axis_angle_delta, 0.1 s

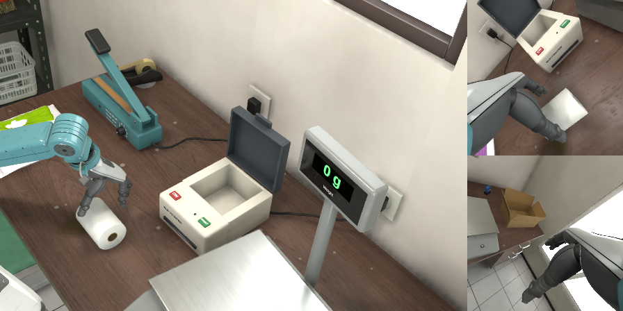R 450 11 428, 0 0 -100, 100 0 0, 96, tips 15 -12 123, 21 106 124, 4 106 125. L 184 472 87, -10 -24 -97, -38 -89 26, 88, tips 15 6 124, 21 -95 127, 4 -99 125. Camera 771 -192 1016, -30 69 -66, 89 46 8

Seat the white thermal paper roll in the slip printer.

right position: 0.0 0.0 0.0
left position: -0.2 -0.4 -2.2; rotation: -0.06 -0.80 -0.59 0.2; gripper: 8.4; thumb: 0.0 -0.4 0.0; index: 0.0 -0.4 -0.2; middle: 0.0 0.3 0.0
